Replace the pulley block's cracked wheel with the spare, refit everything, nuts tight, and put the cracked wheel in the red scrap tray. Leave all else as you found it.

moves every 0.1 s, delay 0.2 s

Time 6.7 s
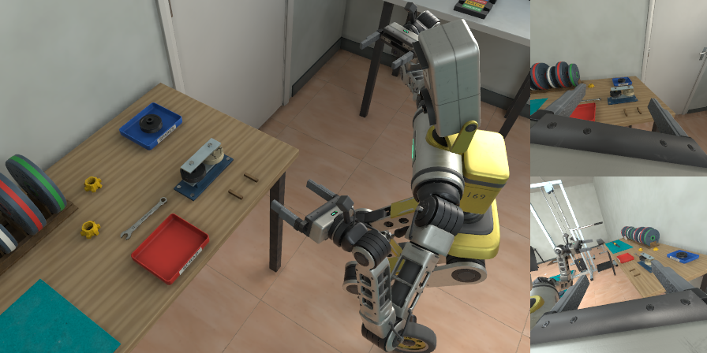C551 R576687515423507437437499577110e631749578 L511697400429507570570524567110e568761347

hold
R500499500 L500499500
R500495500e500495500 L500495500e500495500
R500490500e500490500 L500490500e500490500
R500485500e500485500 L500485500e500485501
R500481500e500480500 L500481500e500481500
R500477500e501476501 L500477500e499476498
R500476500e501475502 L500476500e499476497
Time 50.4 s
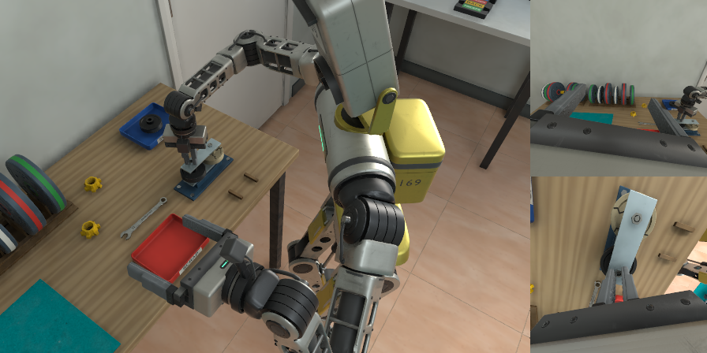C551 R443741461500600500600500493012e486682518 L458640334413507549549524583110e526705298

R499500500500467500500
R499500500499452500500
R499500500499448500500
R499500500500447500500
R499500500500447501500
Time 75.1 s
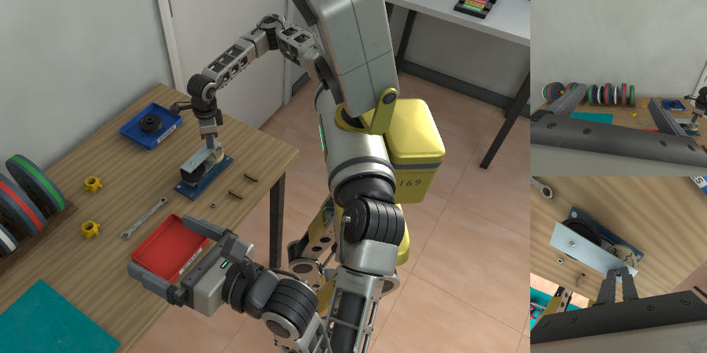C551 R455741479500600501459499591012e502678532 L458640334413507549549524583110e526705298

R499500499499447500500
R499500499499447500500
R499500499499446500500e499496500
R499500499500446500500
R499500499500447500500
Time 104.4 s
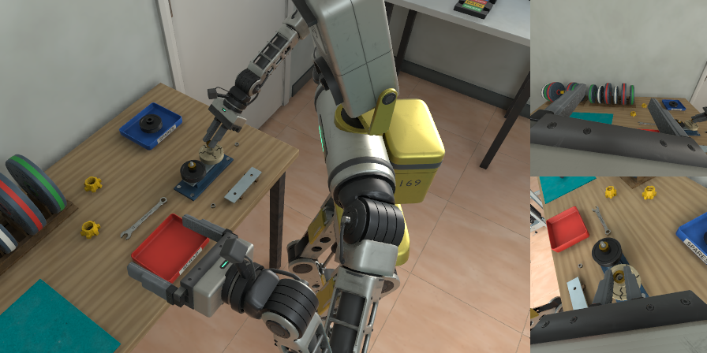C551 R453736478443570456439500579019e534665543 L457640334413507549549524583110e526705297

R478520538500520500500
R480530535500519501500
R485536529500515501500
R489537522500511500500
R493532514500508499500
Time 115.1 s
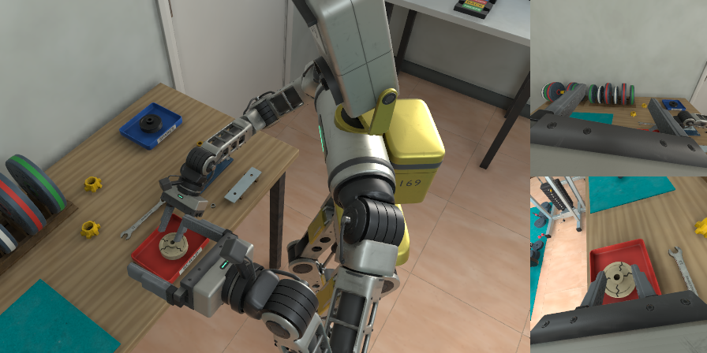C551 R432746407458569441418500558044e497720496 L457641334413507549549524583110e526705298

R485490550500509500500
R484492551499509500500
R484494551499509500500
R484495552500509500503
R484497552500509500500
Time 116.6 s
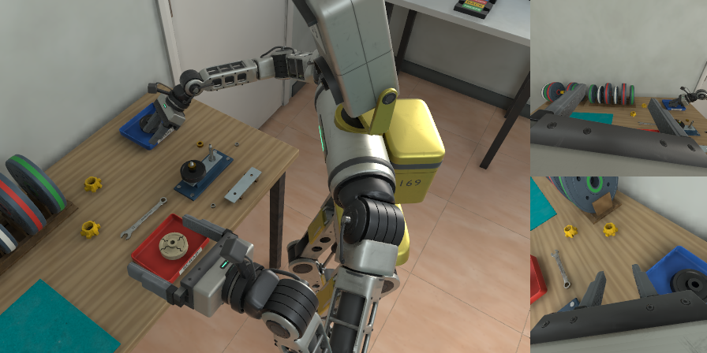C551 R406740491433567468457500590047e512702528 L457640334413507549549524583110e526705298

R485506550500509501500
R486509545500509501500
R489511538500507500500
R492510527500505500500
R495508516
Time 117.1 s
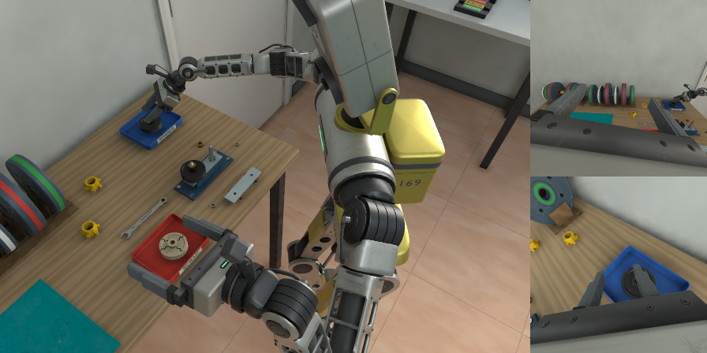C551 R398744517429567479472500596050e509701527 L457640334413507549549524583110e526705298

R498505506
R500501502501501500500
hold
hold
hold
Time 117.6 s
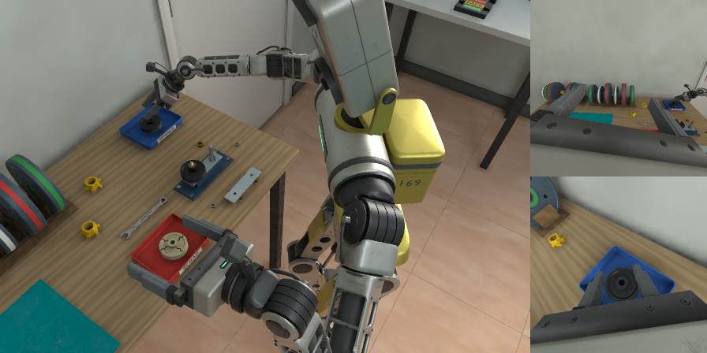C551 R397746521428567481475500597050e508702526 L457640334413507549549524583110e526705298

R501507500
R502513500
R502515499
R501515499
R501513499
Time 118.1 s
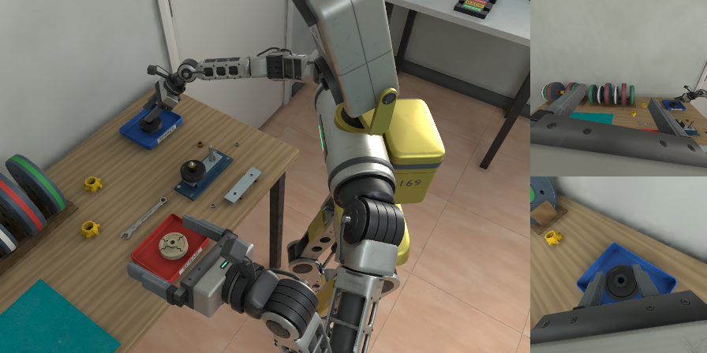C551 R397751521428567481475500597050e508703525 L457640334413507549549524583110e526705298

R500510500
R500506501
hold
hold
R500500500500500500460
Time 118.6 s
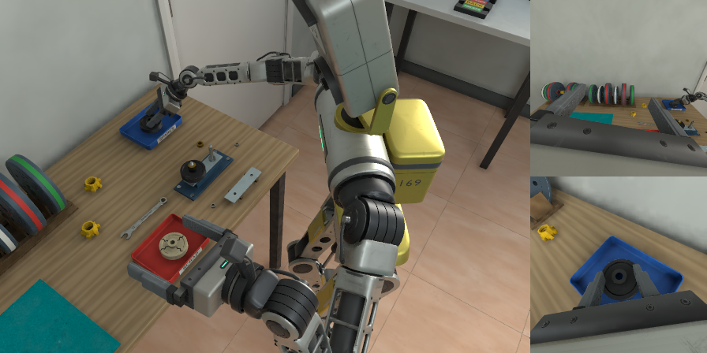C551 R398755521428567481475500597050e508705523 L457640334413507549549524583110e526705298

R500500500500500500460
R500500500500500500460
R500500500500500500490
R500500500500500500490
R500500500500500500490
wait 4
R500491500
R500482499
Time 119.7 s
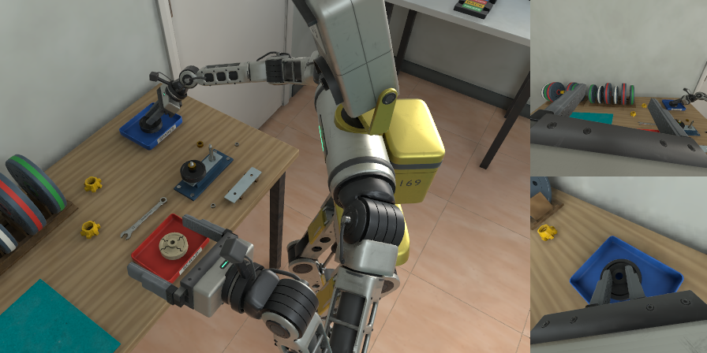C551 R398755521428567481475500597025e508705523 L457640334413507549549524583110e526705298

R500475499
R502472499
R509471494499498500500
R517470487499496500500
R526472480500494500500
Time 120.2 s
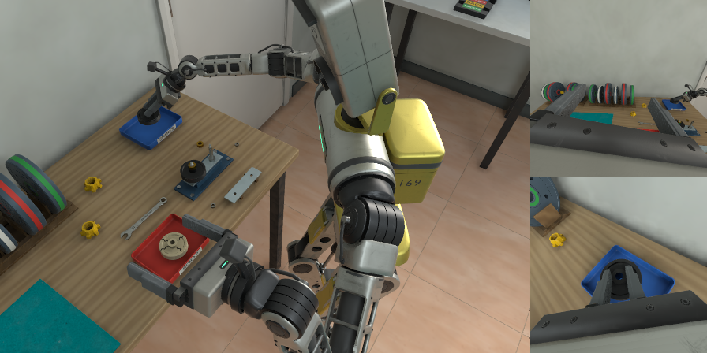C551 R399742520428567480474500596025e511700528 L457641334413507549549524583110e526705298

R533473474500493501500
R537477470500492500500
R539481469500491500500
R540484468499490500500
R541486468499490500500
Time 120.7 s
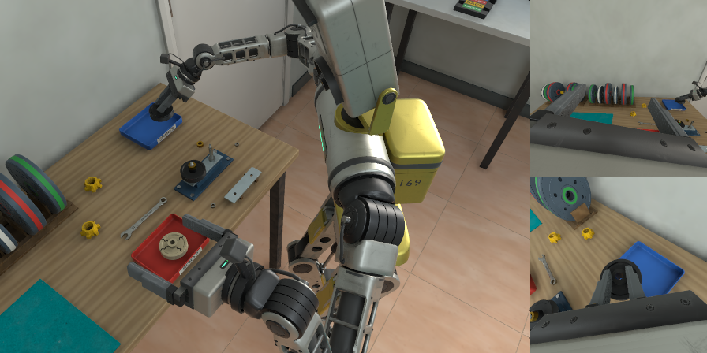C551 R417729506431567472461499592025e525686539 L457640334413507549549524583110e526705298

R541488467500491500500
R542491466500491500500
R543495467500490500500
R542499468499491500500
R536506472499492500500
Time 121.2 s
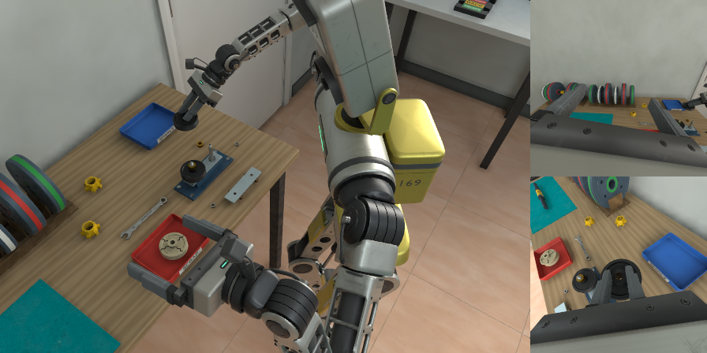C551 R440723488437567460446499584025e532658543 L457641334413507549549524584110e526705298

R528511477500493500500
R518513486500496500500
R509513493
R503508497500499500500
hold
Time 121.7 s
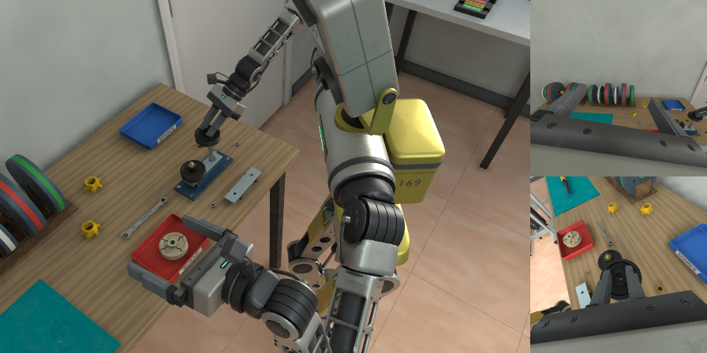C551 R453728478441566454438500578025e534656543 L457640334413507549549524583110e526705298

hold
hold
R500503500
R500505500
R500505500
R500505501
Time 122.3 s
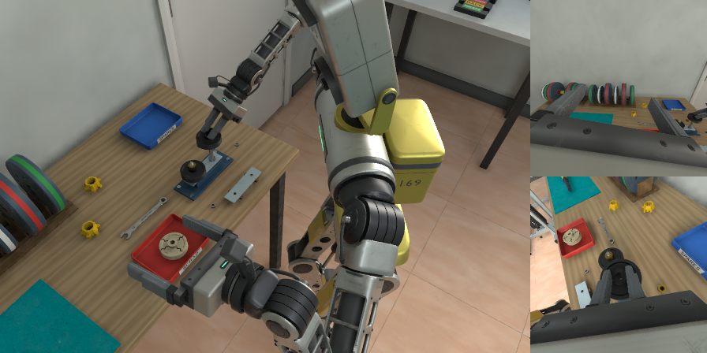C551 R454730477442567453437500578025e534658543 L457640334413507549549524583110e526705298

R500505501
R500505500
R500506499
R500506500
R500505501
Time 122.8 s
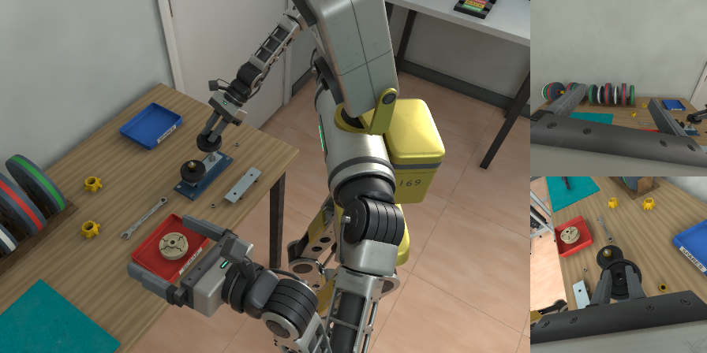C551 R453733478442566453437500578025e534660543 L457640334413507549549524583110e526705298

R500505500
R500505500
R500505500
R500505500
R500506500
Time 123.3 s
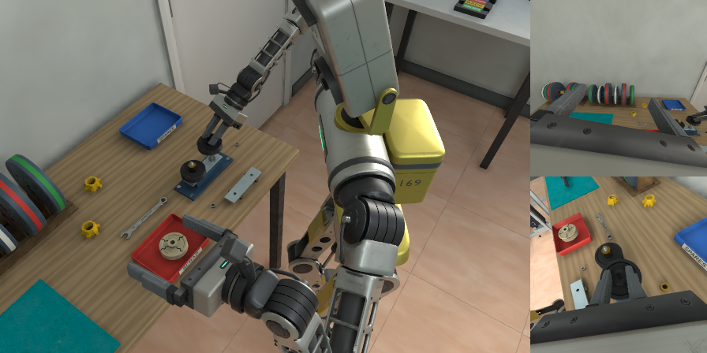C551 R453736478442566453437500578025e533663543 L457640334413507549549524583110e526705298

R500505500
R500505500
R500505500
R500506500
R500506500
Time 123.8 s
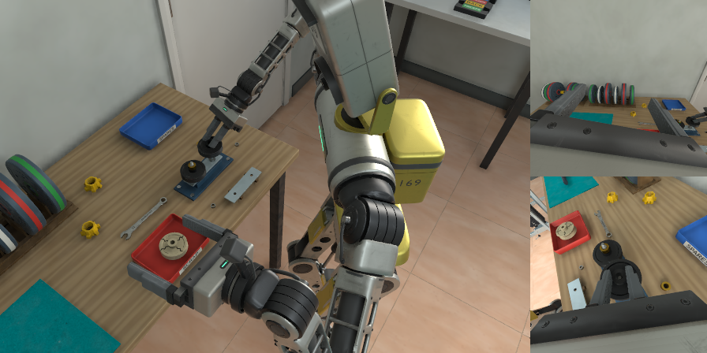C551 R453739478442566453437500578025e533665543 L457640334413507549549524583110e526705298

R500505500
R500505500
R500505500
R500505500
R500505500
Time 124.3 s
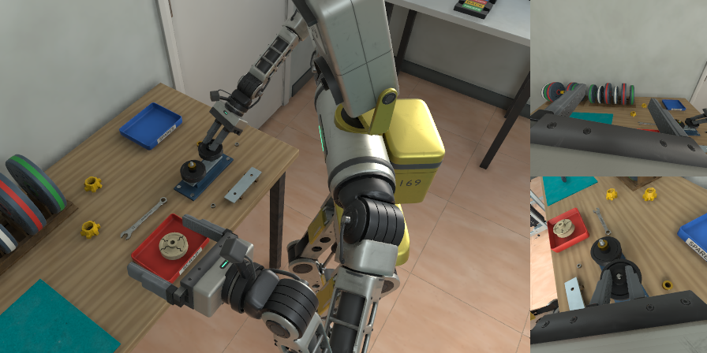C551 R454742478442566453437500578025e533668543 L457640334413507549549524583110e526705298

R500505500
R500505500
R500506500
R500505500
R500503500
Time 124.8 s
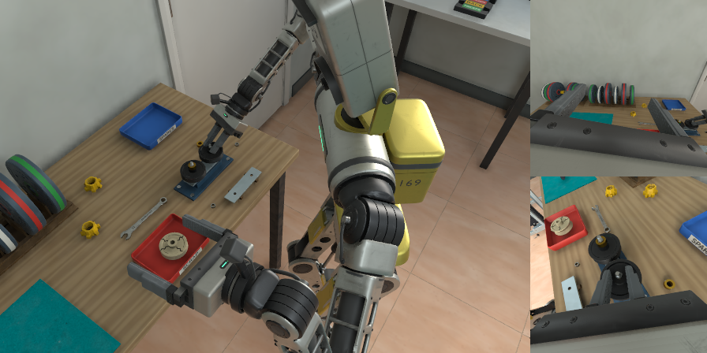C551 R454745478442566453437500578025e532671543 L457640334413507549549524583110e526705298

hold
hold
R500501500500500499519
hold
hold
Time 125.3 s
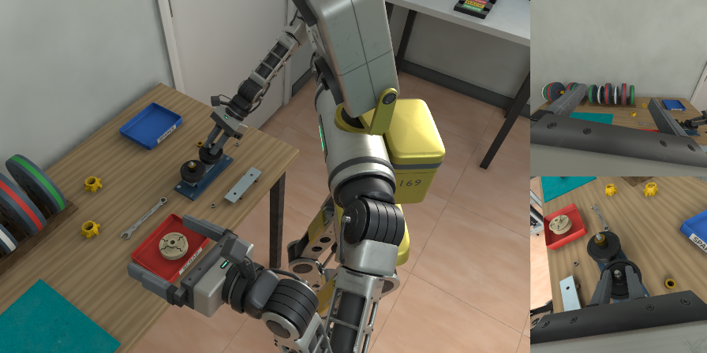C551 R454746478442567453437500578027e532671543 L458640334413507549549524583110e526705298

hold
R500499500
R500492501500501500500
R499483502
R496475506500503500500
R492473513500507500500
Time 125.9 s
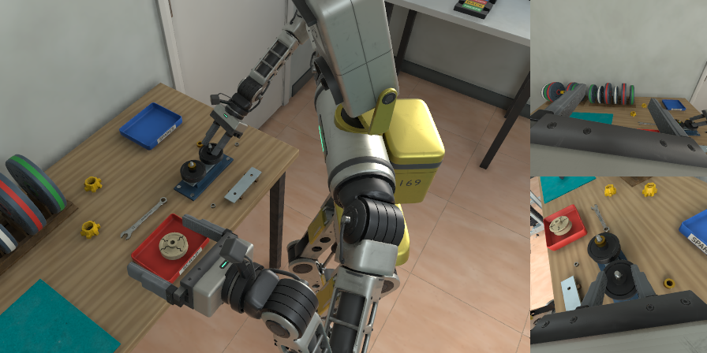C551 R453743478442567454438500578044e533668543 L457641334413507549549524583110e526705298

R486485525501514499500
R479502537501519498500
R478519539500520498500
R482530533501517499500
R487533524501513499500
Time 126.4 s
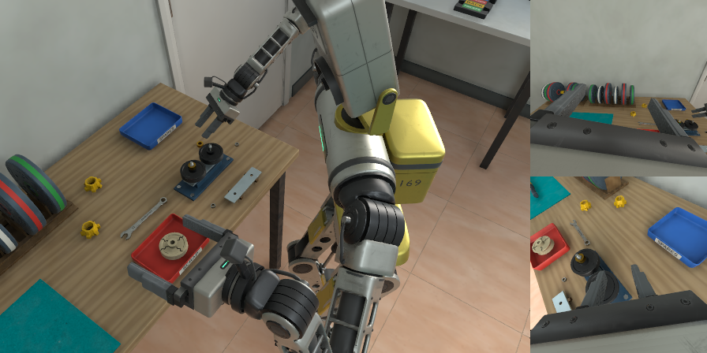C551 R445739493433569471461501592044e533665543 L457640334413507549549524583110e526705298

R491532516500509499500
R496525508
R499516503500502500500
R500507501
hold
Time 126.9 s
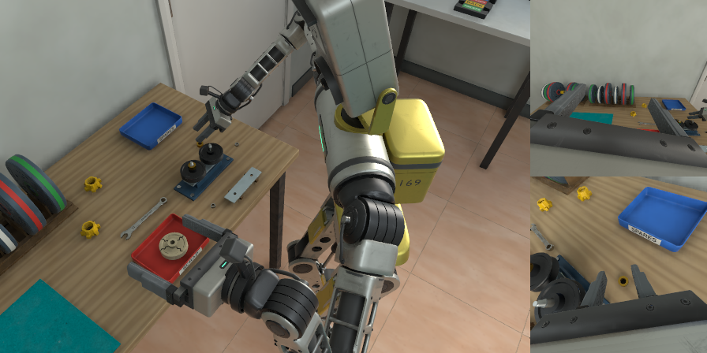C551 R441754501431570481474501597044e531676542 L457640334413507549549524583110e526705298

hold
R500500500
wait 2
R500507500
R500513500
R500515500
R499514500
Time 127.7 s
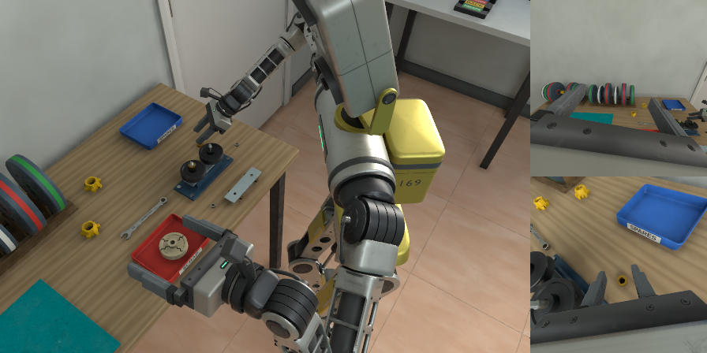C551 R441756501431570482475500597044e530679542 L457641334413507549549524583110e526705298

R500512500
R500510500
R500506500
R500502500
hold
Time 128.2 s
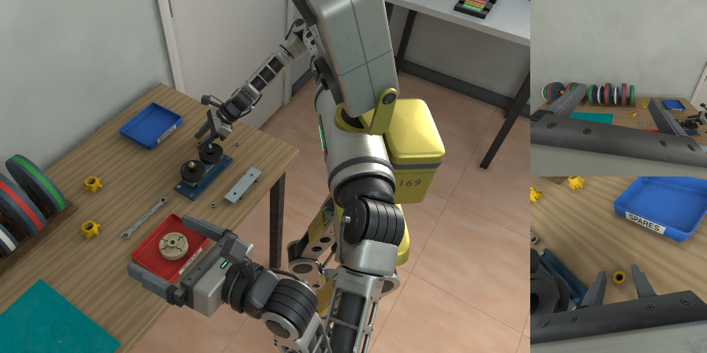C551 R441763501431570481475501597044e530684541 L457640334413507549549524583110e526705298

hold
R500500500501500500460
R500500500501500500460
R500500500500500500460
hold
hold
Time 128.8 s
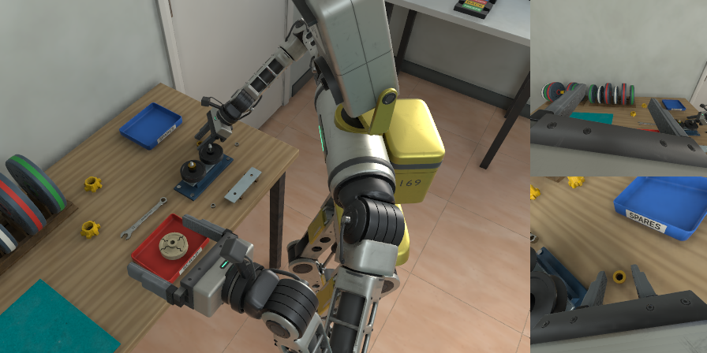C551 R441763501431570482475500597044e530684540 L457640334413507549549524583110e526705298

R500500500500500500474
hold
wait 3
R500492500e505499501
R501483499500499500500
R503475497500498500500
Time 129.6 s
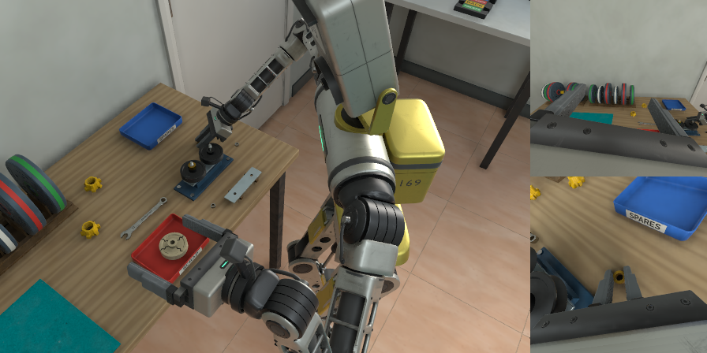C551 R441763501431570482475500597019e531684541 L457641334413507549549524583110e526705298

R503468493500496500500
R507463486500493500500
R511461478500489500500
R515464471500485500500
R518470466499482500500
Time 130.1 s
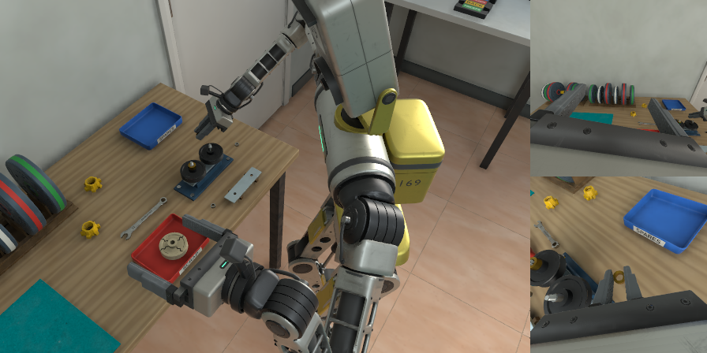C551 R443746496432570476467500594019e532669543 L457640334413507549549524583110e526705297

R518479466499482500500
R517489469500484500500
R512499479500489500500
R507506489500494500500
R503506496
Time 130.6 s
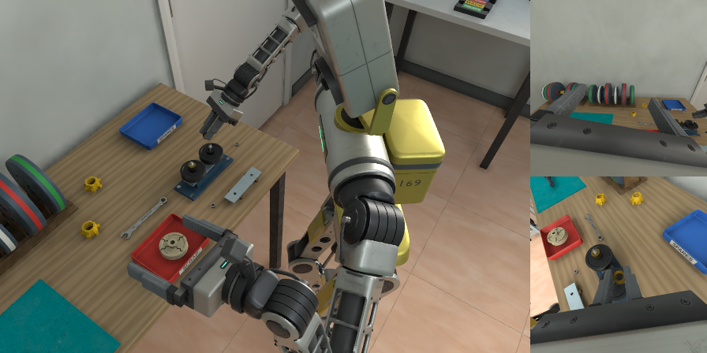C551 R452734479442570457440500580019e533662543 L457641334413507549549524583110e526705297

hold
hold
hold
R499501500
R499503500
R500505500
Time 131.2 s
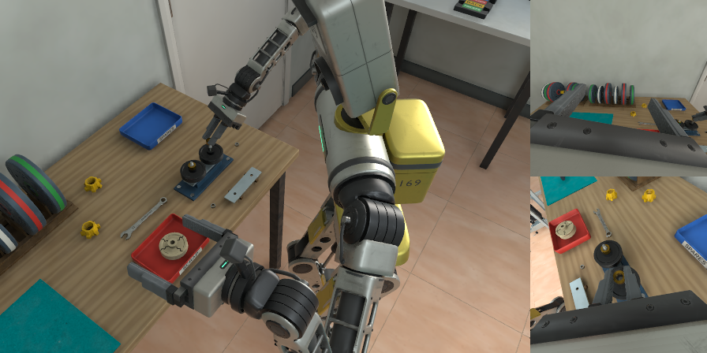C551 R453736478444570455438500578019e533663543 L457640334413507549549524583110e526705297

R501506500
R500505500
R500504500
R500505500
R500505500
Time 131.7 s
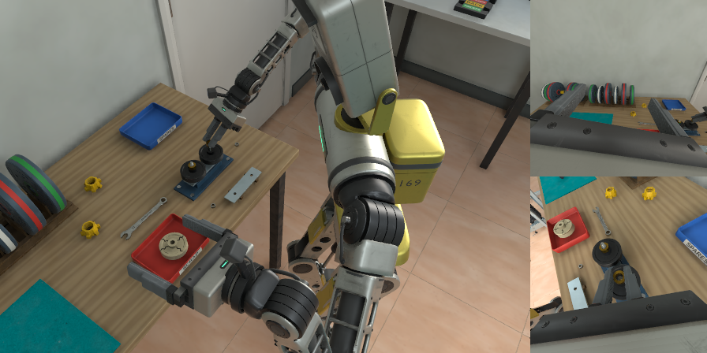C551 R453739478444570455438500578019e532666543 L457640334413507549549524583110e526705297

R500505500
R500505500
R500505500
R500505500
R500505500
